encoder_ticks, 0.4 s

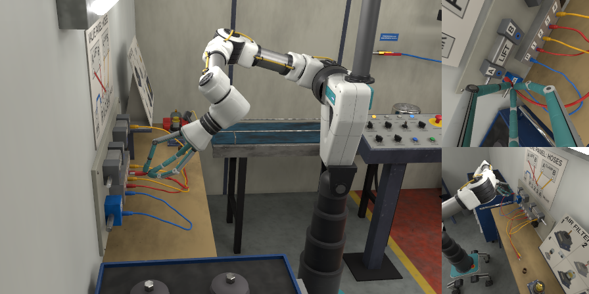R joints 109 -7 -97 85 -119 82 92, 592 236 1104, 73 5 -68, -68 -5 -73, 8, tips 0 -18 199, 6 -2 197, -5 -3 197. Torso joints 388. Base. Camera 427 1265 1656, -2 -91 -41, -100 0 4
3289,1972,939,3018,695,2975,3100,8,0,-18,199,6,-2,197,-5,-3,197,388,0,0,2048

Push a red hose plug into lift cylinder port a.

3285,1975,935,3007,685,2958,3086,13,0,-18,199,-9,-5,191,9,-5,191,388,0,0,2048
